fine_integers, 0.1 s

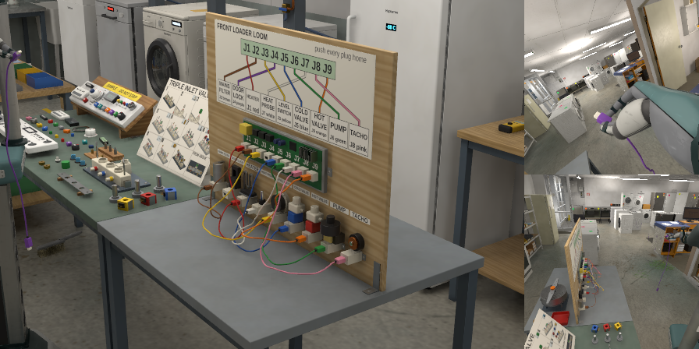R 560 249 611, 45 81 -37, 89 -45 9, 4, tips 15 34 124, 16 62 125, 7 45 63. Base. Camera 2690 438 995, -92 20 -33, 22 98 -1
56002,24899,61124,-18783,-12317,-13448,429,1490,3379,12429,1573,6157,12528,657,4458,6295,0,0,0

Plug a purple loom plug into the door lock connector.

56005,24874,61110,-18790,-12307,-13430,0,1745,4882,11926,1793,4643,12032,654,4469,6301,-7,0,4
